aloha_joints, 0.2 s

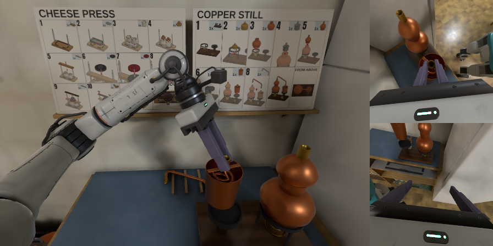R joints -9 59 61 137 -70 103 -5, 316 -322 1131, 51 46 -73, 67 -74 0, 128. L joints 75 52 -46 103 -77 95 -26, 466 175 1116, 11 -51 -85, -98 -21 0, 23. Torso joints 388. Base. Head 37 26. Camera 143 56 1388, 71 54 -44, 60 -80 0
[1.310, 0.903, -0.803, 1.796, -1.345, 1.661, -0.449, 0.18, -0.155, 1.034, 1.066, 2.383, -1.229, 1.793, -0.082, 1.00, 0.388, 0.000, 0.000, 0.000, 0.649, 0.460]

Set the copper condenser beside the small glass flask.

[1.314, 0.847, -0.815, 1.734, -1.327, 1.697, -0.579, 0.00, -0.155, 1.032, 1.067, 2.384, -1.228, 1.795, -0.083, 1.00, 0.388, 0.000, 0.000, 0.000, 0.648, 0.460]
